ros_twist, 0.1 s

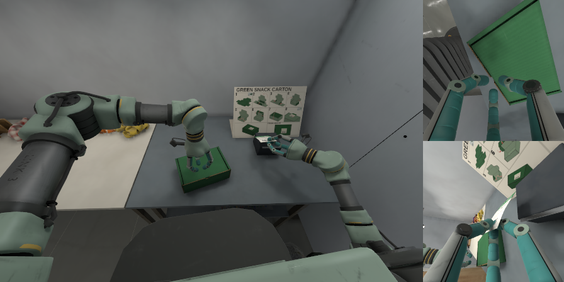R 523 -353 949, 79 56 -23, -30 2 -95, 0, tips 0 -8 147, 6 4 146, -6 4 146. L 436 -10 942, -13 -3 -99, 97 21 -13, 21, tips 0 19 146, 16 -9 146, -16 -9 146. Base. Head -8 46. Camera 105 -14 1434, 68 -9 -72, -14 -99 0

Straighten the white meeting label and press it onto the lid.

right_twist: {linear: {x: -0.047, y: 0.235, z: 0.013}, angular: {x: -0.01, y: 0.02, z: 0.27}}
right_gripper: {position: 0.000}
right_thumb: {thumb_x: 0.000, thumb_y: 0.000, thumb_z: 0.000}
right_index: {index_x: 0.000, index_y: 0.000, index_z: 0.000}
right_middle: {middle_x: 0.000, middle_y: 0.000, middle_z: 0.000}
left_twist: {linear: {x: 0.111, y: -0.015, z: 0.012}, angular: {x: 0.08, y: -0.26, z: 0.00}}
left_gripper: {position: 0.024}
left_thumb: {thumb_x: 0.000, thumb_y: 0.000, thumb_z: 0.000}
left_index: {index_x: 0.000, index_y: 0.000, index_z: 0.000}
left_middle: {middle_x: 0.000, middle_y: 0.000, middle_z: 0.000}
cmd_vel: {linear: {x: 0.000, y: 0.000}, angular: {z: 0.00}}
head: {pan: 0.00, tilt: 0.00}
